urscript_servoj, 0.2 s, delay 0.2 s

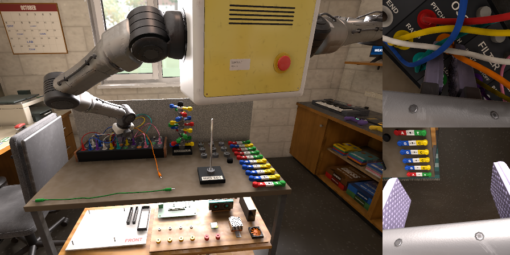R joints 124 84 -112 125 99 -98 40, 366 -420 471, 0 0 -100, 0 -100 0, 94. L joints 50 54 -86 92 31 -60 92, 524 397 99, 40 27 -87, 55 -84 -1, 10. Torso joints 509. Camera -514 268 528, 91 -23 -36, -25 -97 -1
servoj([2.1672, 1.4725, -1.9563, 2.1749, 1.7352, -1.7105, 0.7016]) # right
rq_move(0) # right
servoj([0.8735, 0.9494, -1.5041, 1.5983, 0.5409, -1.0482, 1.6072]) # left
rq_move(228) # left
set_torso([0.509])

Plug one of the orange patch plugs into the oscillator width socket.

servoj([0.8582, 0.9344, -1.5045, 1.5666, 0.5296, -1.0270, 1.6091]) # left
rq_move(254) # left
